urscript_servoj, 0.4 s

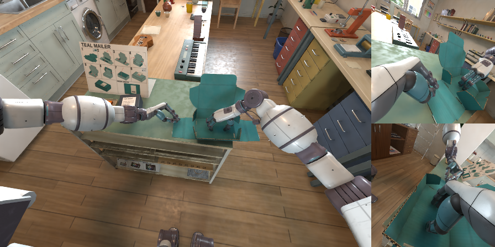R joints 47 37 -44 95 81 -73 -59, 604 -107 824, 0 4 -100, -5 100 4, 55, tips 21 20 153, 30 96 155, 6 95 155. L joints 78 56 -108 95 26 16 104, 618 135 839, -16 -83 -54, -98 22 -3, 0, tips 18 -53 149, 33 -63 155, 4 -65 155. Torso joints 536. Base. Head 8 55. Camera 138 11 1503, 57 8 -82, 14 -99 0
servoj([0.8157, 0.6414, -0.7762, 1.6509, 1.4075, -1.2777, -1.0289]) # right
rq_move(138) # right
set_thumb([0.021, 0.020, 0.153]) # right
set_index([0.030, 0.096, 0.155]) # right
set_middle([0.006, 0.095, 0.155]) # right
servoj([1.3649, 0.9805, -1.8809, 1.6561, 0.4555, 0.2790, 1.8125]) # left
rq_move(255) # left
set_thumb([0.018, -0.053, 0.149]) # left
set_index([0.033, -0.063, 0.155]) # left
set_middle([0.004, -0.065, 0.155]) # left
set_torso([0.536])
set_base([0.000, 0.000, 0.0000])
set_head([0.1413, 0.9609])

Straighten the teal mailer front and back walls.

servoj([0.7996, 0.6363, -0.7659, 1.6227, 1.4359, -1.2605, -1.0791]) # right
rq_move(136) # right
set_thumb([0.018, 0.020, 0.154]) # right
set_index([0.029, 0.096, 0.155]) # right
set_middle([0.006, 0.096, 0.155]) # right
servoj([1.3706, 0.9779, -1.8832, 1.6536, 0.4539, 0.2788, 1.8154]) # left
rq_move(99) # left
set_thumb([0.018, 0.007, 0.152]) # left
set_index([0.037, -0.127, 0.154]) # left
set_middle([0.003, -0.115, 0.157]) # left
set_torso([0.535])
set_base([0.000, 0.000, 0.0003])
set_head([0.1396, 0.9590])
